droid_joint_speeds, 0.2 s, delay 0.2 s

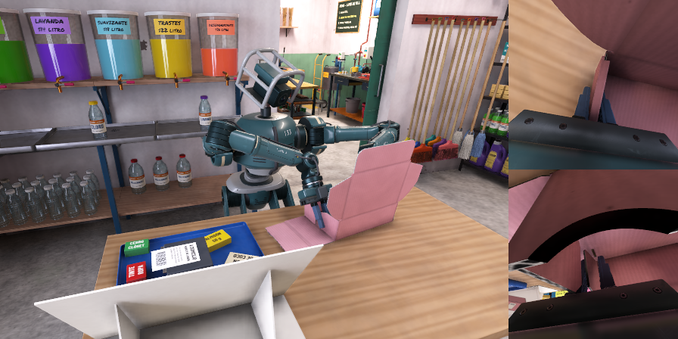R joints 115 8 -113 102 71 -65 95, 506 36 886, 61 7 -79, -11 99 0, 18. L joints 104 64 -99 120 72 -81 66, 476 284 876, 43 11 -90, 16 -99 -4, 13. Torso joints 255. Base. Camera 1210 -424 1429, -87 27 -40, 30 95 0

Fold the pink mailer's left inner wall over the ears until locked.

[-0.01, -0.01, 0.00, -0.03, 0.01, 0.00, -0.02, 0.83, -0.11, 0.02, -0.05, -0.01, -0.12, 0.10, 0.02, 0.90, -0.001, 0.000, 0.000, 0.00]
